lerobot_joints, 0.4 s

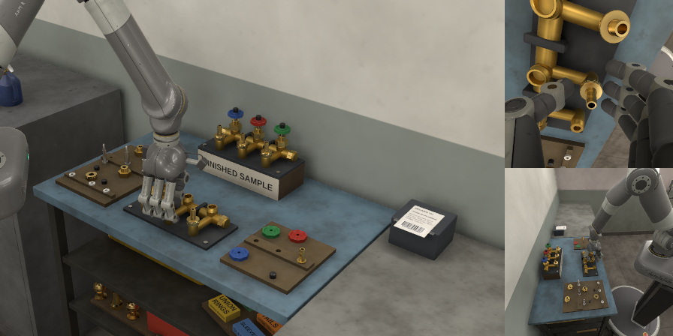R joints -48 39 -38 126 40 36 89, 473 104 56, 0 0 -100, -60 -80 0, 39, tips 0 -32 176, 30 30 178, 0 30 178, -30 30 178. Torso joints 809. Base. Camera 324 -1283 917, 22 85 -48, 97 -24 2
{"j1.pos": -48.0, "j2.pos": 39.2, "j3.pos": -38.4, "j4.pos": 125.5, "j5.pos": 40.1, "j6.pos": 36.3, "j7.pos": 89.4, "grip.pos": 26, "thumb_x.pos": 0.0, "thumb_y.pos": -32.4, "thumb_z.pos": 175.7, "index_x.pos": 30.3, "index_y.pos": 29.6, "index_z.pos": 177.7, "middle_x.pos": 0.0, "middle_y.pos": 30.1, "middle_z.pos": 177.9, "ring_x.pos": -30.3, "ring_y.pos": 30.0, "ring_z.pos": 178.2, "t1.pos": 809.5, "forward.pos": 0.0, "left.pos": 0.0, "turn_left.pos": 0.0}

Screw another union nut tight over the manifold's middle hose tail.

{"j1.pos": -46.6, "j2.pos": 38.7, "j3.pos": -36.7, "j4.pos": 125.3, "j5.pos": 38.4, "j6.pos": 35.5, "j7.pos": 84.3, "grip.pos": 25, "thumb_x.pos": 0.0, "thumb_y.pos": -30.9, "thumb_z.pos": 175.8, "index_x.pos": 30.3, "index_y.pos": 28.6, "index_z.pos": 177.7, "middle_x.pos": 0.0, "middle_y.pos": 28.5, "middle_z.pos": 177.8, "ring_x.pos": -30.3, "ring_y.pos": 28.2, "ring_z.pos": 178.2, "t1.pos": 809.5, "forward.pos": 0.0, "left.pos": 0.0, "turn_left.pos": 0.0}
